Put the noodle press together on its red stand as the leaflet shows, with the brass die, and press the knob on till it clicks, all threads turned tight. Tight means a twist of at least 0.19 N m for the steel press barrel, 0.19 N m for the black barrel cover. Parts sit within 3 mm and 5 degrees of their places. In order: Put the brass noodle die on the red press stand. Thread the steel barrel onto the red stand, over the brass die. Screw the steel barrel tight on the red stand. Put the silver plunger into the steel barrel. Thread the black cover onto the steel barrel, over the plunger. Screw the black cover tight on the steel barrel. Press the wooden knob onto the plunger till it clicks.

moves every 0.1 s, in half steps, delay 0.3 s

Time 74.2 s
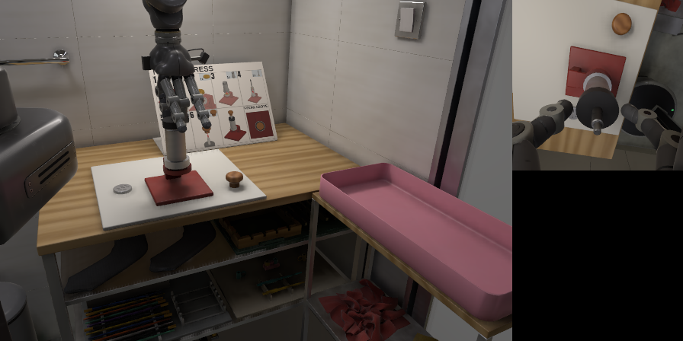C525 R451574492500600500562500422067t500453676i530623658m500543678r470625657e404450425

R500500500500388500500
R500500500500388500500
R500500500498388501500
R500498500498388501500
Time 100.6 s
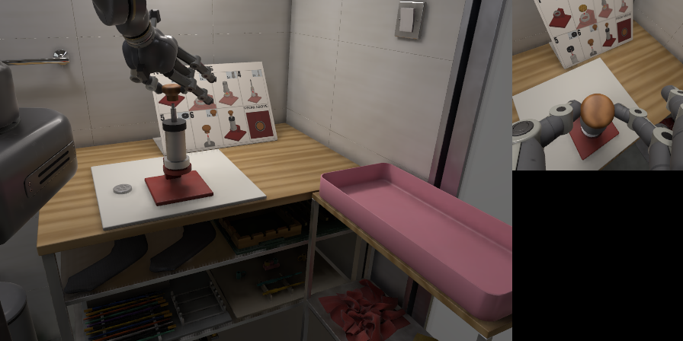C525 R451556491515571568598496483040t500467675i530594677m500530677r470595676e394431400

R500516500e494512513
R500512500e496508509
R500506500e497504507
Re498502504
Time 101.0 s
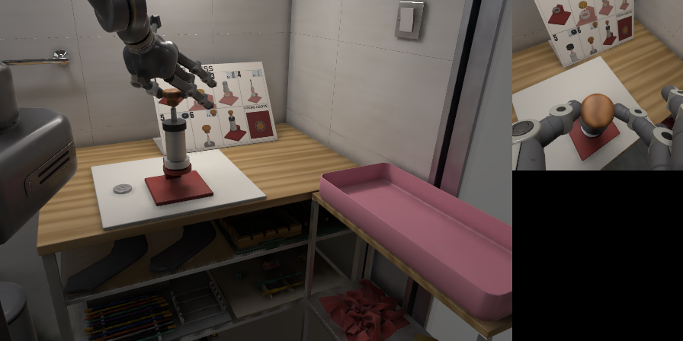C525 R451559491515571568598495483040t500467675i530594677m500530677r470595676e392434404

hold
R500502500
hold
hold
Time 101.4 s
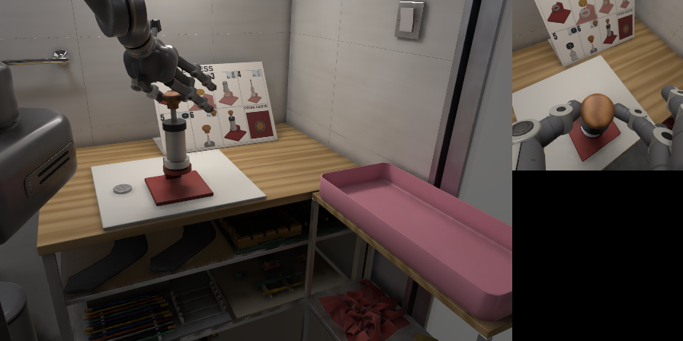C525 R451560491515571569598496483040t500467675i530594677m500530677r470595676e391435405

R500506500
R500508500
R500514500
R501518502
R501522502
R501524502
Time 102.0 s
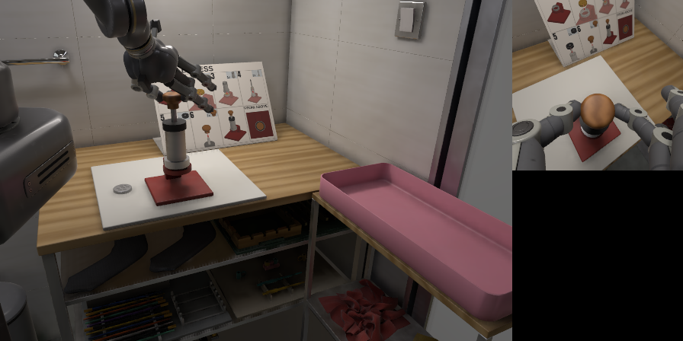C525 R451561491515571569598496482040t500467675i530594677m500530677r470595676e391435405

R501524502
hold
R500518500497500499500
R500510500
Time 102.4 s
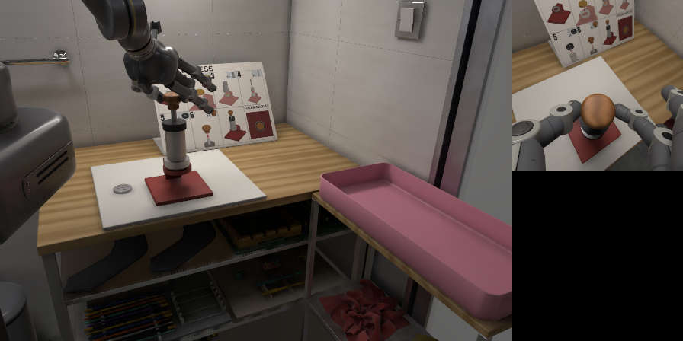C525 R451561491515570570598496482040t500468675i530594677m500531677r470595676e390436406

R500504500
R501500497
R501498497
R500500500
hold
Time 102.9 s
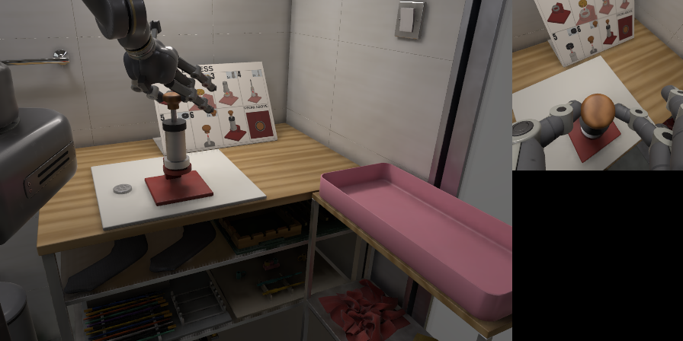C525 R451561491515571569598496483040t500468675i530594677m500530677r470595676e390436405

hold
Rt500524492m500463485
Rt500508498m500487497
R500498500t500499500m500501500
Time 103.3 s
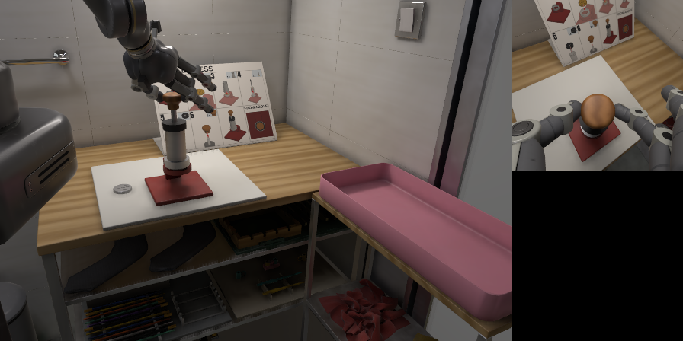C525 R451561491515571569598496482040t500467675i530594677m500531677r470595676e391435405

Rt500498500m500502500
R500500500t500497500m500502500
Rt500496500m500503500
Rt500487500i500515492m500512500r500514492
Rt500486500i500517491m500514500r500517490
Ri500520488r500516490
Ri500516489r500516489
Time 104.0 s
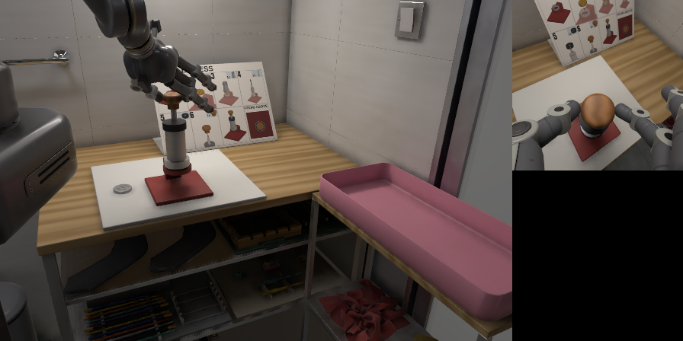C525 R451560491516571569598495482047t500464675i530594677m500534678r470595676e391435405

Ri500513490r500513491
Rr500509493
Rt500499501i500504496
Ri500502498r500502498
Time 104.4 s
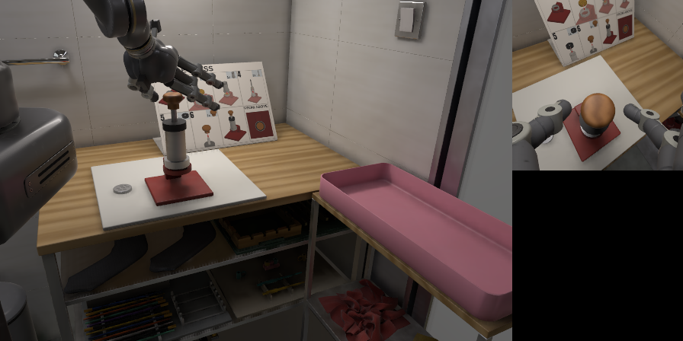C525 R451560491516571569598495482073t500451675i530616664m500547678r470615665e391435405

R500498500
R500494496
R499486491r500503497e510484479
R496472483e518470462
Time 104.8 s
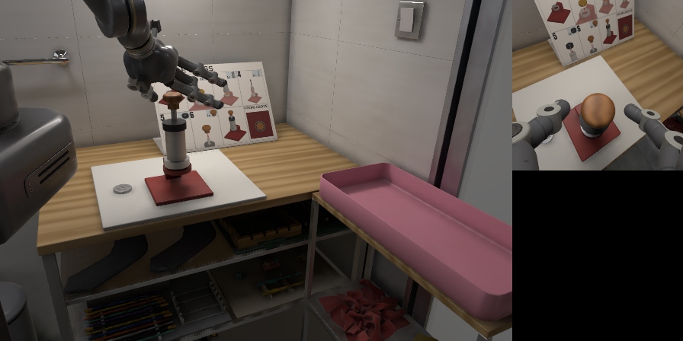C525 R451560491516571569598495482075t500449676i530624658m500548678r470623659e391435405

R494456475
R494444468
R492436462
R492436462
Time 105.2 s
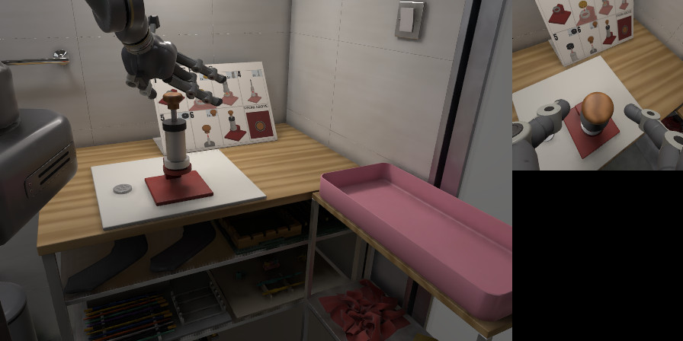C525 R450556488516571569598495483075t500449676i530624657m500548678r470622660e394429396

R493440467
R494454473e562470415
R496470483e546482442
R498480489e530492462
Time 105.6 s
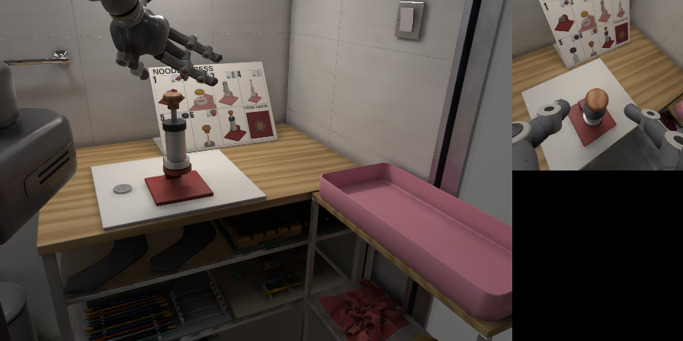C525 R448542480516571569598495482075t500449676i530624657m500548678r470622659e405418374

R497490495e516496480
Re504498495
hold
hold
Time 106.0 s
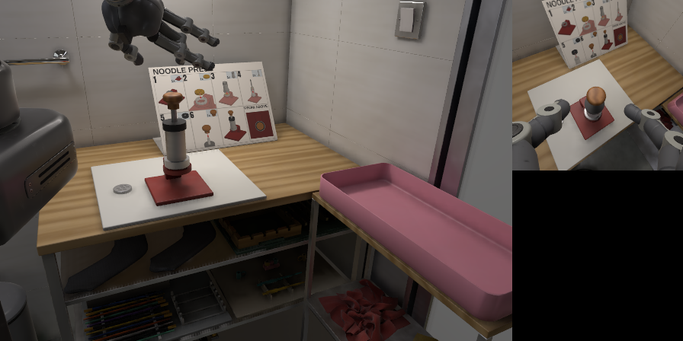C525 R448536477515571569598496483075t500449676i530624657m500548678r470622659e412415365

hold
hold
hold
hold
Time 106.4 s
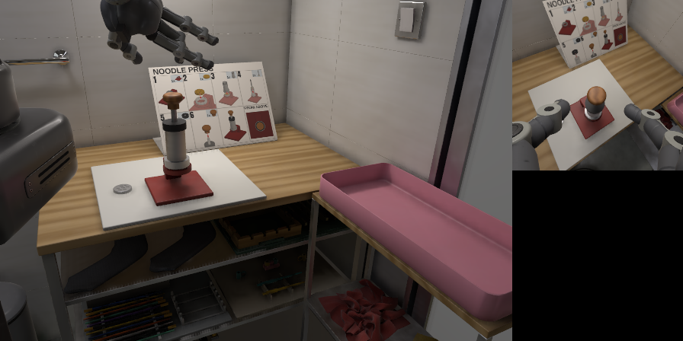C525 R447536476515571569598495483075t500449676i530624657m500548678r470622660e413415365

hold
hold
hold
hold
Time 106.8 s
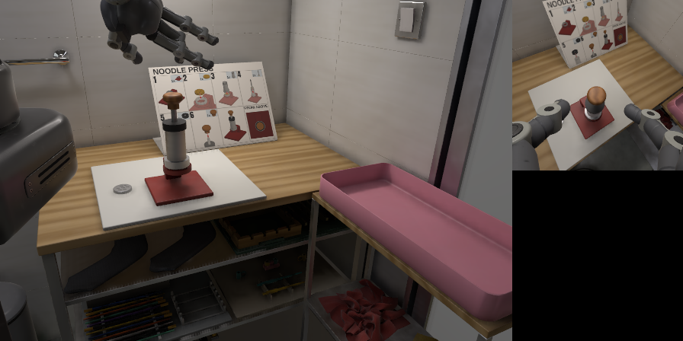C525 R447535476515571569598495483075t500449676i530624657m500548678r470622660e413415365

hold
hold
hold
hold
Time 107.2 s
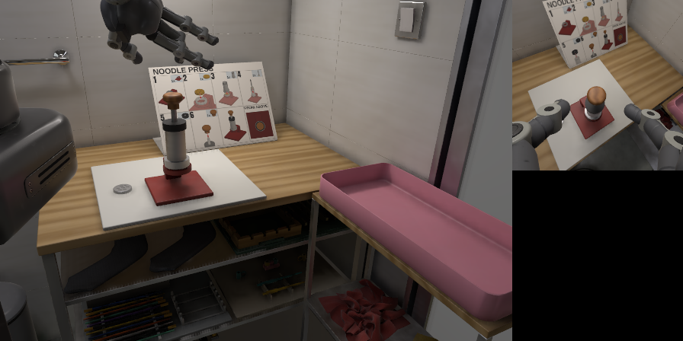C525 R447535476515571569598495483075t500449676i530624657m500548678r470622660e413415365

done
